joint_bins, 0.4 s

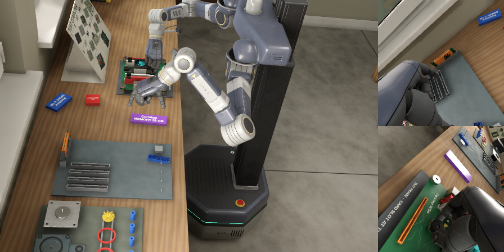R joints 54 71 -84 108 94 -70 -45, 399 -95 60, 10 0 -99, -6 100 0, 8, tips 12 29 124, 16 60 124, 7 45 63, -10 43 56, -22 42 51. L joints 80 83 -47 103 80 -97 15, 431 396 251, 1 1 -100, -100 0 -1, 72, tips 15 13 123, 15 -106 123, 6 -43 74, -10 -40 66, -21 -39 59. Torso joints 463. Base. Camera 446 1673 1293, -10 -74 -66, -99 4 11

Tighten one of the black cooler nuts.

128 128 128 128 128 128 128 28 115 96 143 123 155 141 128 128 128 128 128 128 128 128 128 128 128 128 128 128 128 128 192 128 128 128 128 128 128 128 128 128 128 128 128 128 128 128 128 128 128 128
